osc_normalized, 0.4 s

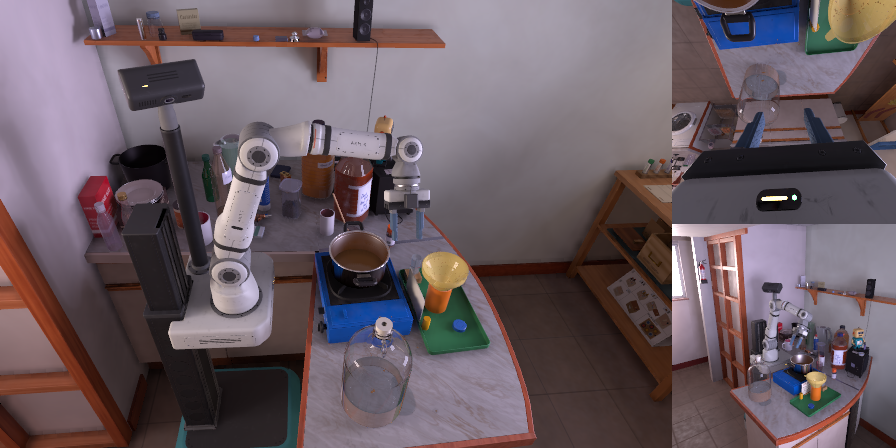R 551 -90 1297, 3 -50 -86, 100 8 -1, 56. Base. Camera 275 -935 2037, 8 77 -63, 100 -7 4

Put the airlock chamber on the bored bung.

[0.198, 0.476, -0.374, -0.003, -0.004, -0.134, -0.03, 0.000, 0.000, 0.000]
